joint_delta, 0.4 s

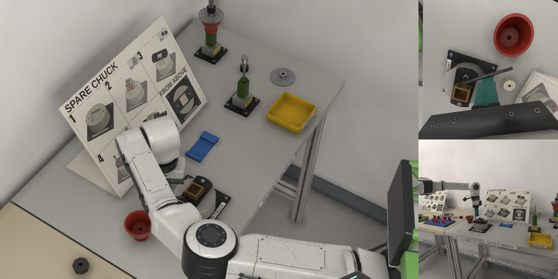R joints -9 95 100 67 -98 -83 27, 857 -265 89, 0 0 -100, 99 11 0, 0. Torso joints 346. Base. Camera 614 553 1320, 10 -63 -77, -99 -17 0

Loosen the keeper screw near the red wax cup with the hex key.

R386514495725521522418501 T503 B500500499
